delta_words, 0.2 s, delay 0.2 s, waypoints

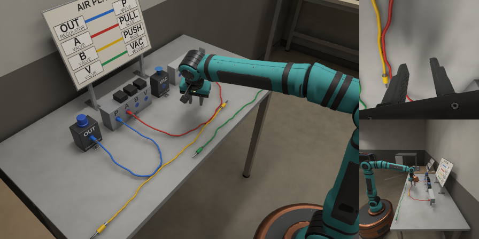R 61 755 899, 8 95 29, -97 0 26, 33. Camera 1697, 0 69 72, 100 1 0

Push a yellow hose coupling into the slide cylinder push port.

R right 90 down 9 away 30 cw 20 tipright 1
